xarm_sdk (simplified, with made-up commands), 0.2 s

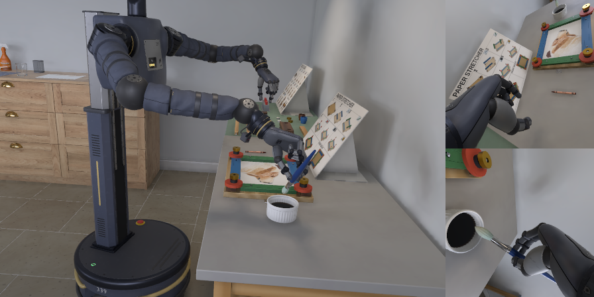R 741 -387 149, 37 -63 -68, 87 50 0, 9, tips 16 36 124, 24 60 125, 6 60 125, -10 42 56, -22 41 52. L 514 302 224, 1 0 -100, -82 57 0, 28, tips 15 -17 125, 15 -77 126, 6 -43 74, -10 -40 66, -21 -39 60. Base. Camera 827 -1289 501, -29 91 -31, 95 32 4
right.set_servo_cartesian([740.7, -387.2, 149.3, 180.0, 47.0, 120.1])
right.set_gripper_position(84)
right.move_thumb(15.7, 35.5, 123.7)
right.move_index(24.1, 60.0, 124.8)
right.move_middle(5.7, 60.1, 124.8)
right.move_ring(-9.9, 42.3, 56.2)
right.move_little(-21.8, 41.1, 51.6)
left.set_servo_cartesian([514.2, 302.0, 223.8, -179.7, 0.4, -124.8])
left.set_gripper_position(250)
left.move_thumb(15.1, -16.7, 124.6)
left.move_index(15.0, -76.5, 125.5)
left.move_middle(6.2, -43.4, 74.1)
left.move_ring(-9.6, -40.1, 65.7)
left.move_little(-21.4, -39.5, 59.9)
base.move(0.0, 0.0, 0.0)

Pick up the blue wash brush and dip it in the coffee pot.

right.set_servo_cartesian([740.4, -387.4, 149.0, 180.0, 47.2, 120.2])
right.set_gripper_position(0)
right.move_thumb(17.9, 59.7, 113.5)
right.move_index(21.7, 46.5, 119.8)
right.move_middle(5.5, 47.5, 119.3)
right.move_ring(-10.0, 42.4, 55.8)
right.move_little(-21.5, 41.1, 51.7)
left.set_servo_cartesian([513.8, 301.8, 224.0, -179.7, 0.4, -124.8])
left.move_thumb(14.9, -16.9, 124.6)
left.move_index(15.7, -76.8, 125.5)
left.move_middle(6.4, -43.4, 73.8)
left.move_ring(-9.6, -40.0, 65.7)
left.move_little(-21.2, -39.5, 60.0)
base.move(0.1, 0.0, 0.0)
